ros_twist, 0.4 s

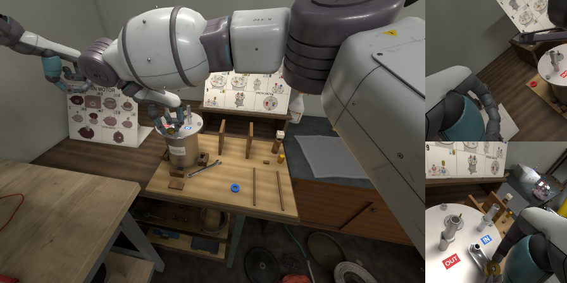R 651 245 254, 0 1 -100, 45 -89 -1, 11, tips 21 35 153, 23 78 154, 9 55 88. L 632 514 371, 0 0 -100, -98 19 0, 0, tips 24 -50 133, 30 -64 135, 9 -56 79. Base. Head 11 40. Camera 227 16 575, 76 14 -64, 19 -98 0

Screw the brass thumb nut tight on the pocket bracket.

right_twist: {linear: {x: 0.000, y: 0.000, z: 0.000}, angular: {x: 0.00, y: 0.00, z: 0.00}}
right_gripper: {position: 0.018}
right_thumb: {thumb_x: -0.004, thumb_y: -0.031, thumb_z: 0.004}
right_index: {index_x: -0.003, index_y: 0.028, index_z: 0.003}
right_middle: {middle_x: 0.000, middle_y: 0.000, middle_z: 0.000}
left_twist: {linear: {x: 0.000, y: 0.000, z: 0.000}, angular: {x: 0.00, y: 0.00, z: 0.00}}
left_gripper: {position: 0.000}
left_thumb: {thumb_x: 0.000, thumb_y: 0.000, thumb_z: 0.000}
left_index: {index_x: 0.000, index_y: 0.000, index_z: 0.000}
left_middle: {middle_x: 0.000, middle_y: 0.000, middle_z: 0.000}
cmd_vel: {linear: {x: 0.000, y: 0.000}, angular: {z: 0.000}}
head: {pan: 0.00, tilt: 0.00}
